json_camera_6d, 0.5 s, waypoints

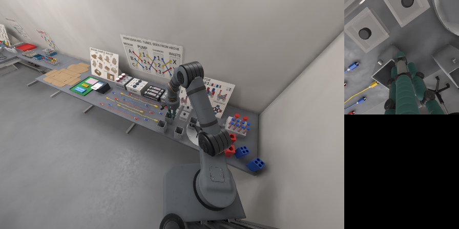R 5 15 927, 1 61 79, 96 23 -19, 23. Base. Camera 1632, 0 -61 -79
{"arm": {"position": [0.005, 0.015, 0.927], "rotation": [0.294, -0.757, 0.584, 0.956, 0.228, -0.187], "gripper": 0.023}, "base": [0.000, 0.000, 0.000]}

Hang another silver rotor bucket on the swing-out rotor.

{"arm": {"position": [0.005, 0.019, 0.932], "rotation": [0.295, -0.758, 0.581, 0.956, 0.230, -0.184], "gripper": 0.000}, "base": [0.000, 0.000, 0.000]}
